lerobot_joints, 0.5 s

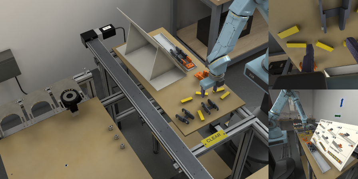R joints 10 30 5 129 -15 25 -92, 447 -37 72, 0 -1 -100, 100 -2 0, 60. Torso joints 521. Base. Camera 1260 767 1272, -30 -62 -73, -86 50 -7
{"j1.pos": 9.7, "j2.pos": 30.1, "j3.pos": 5.4, "j4.pos": 128.8, "j5.pos": -14.6, "j6.pos": 24.8, "j7.pos": -92.4, "grip.pos": 84, "t1.pos": 521.1, "forward.pos": 0.0, "left.pos": 0.0, "turn_left.pos": 0.0}

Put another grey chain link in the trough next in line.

{"j1.pos": 3.7, "j2.pos": 33.8, "j3.pos": 4.7, "j4.pos": 125.9, "j5.pos": -13.6, "j6.pos": 23.7, "j7.pos": -86.4, "grip.pos": 84, "t1.pos": 521.1, "forward.pos": 0.1, "left.pos": 0.2, "turn_left.pos": 0.0}
